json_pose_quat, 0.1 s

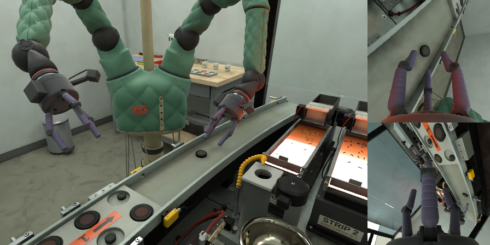R 716 -131 135, 61 55 -58, -43 -39 -82, 75. L 540 197 23, 46 -66 -59, 34 -49 80, 56. Camera 1196 27 369, -91 11 -41, 12 99 1
{"right": {"position": [0.716, -0.131, 0.135], "rotation": [0.420, -0.811, 0.361, -0.187], "gripper": 0.075}, "left": {"position": [0.540, 0.197, 0.023], "rotation": [0.430, 0.853, 0.265, 0.134], "gripper": 0.056}}

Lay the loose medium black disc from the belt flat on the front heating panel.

{"left": {"position": [0.554, 0.178, 0.013]}}
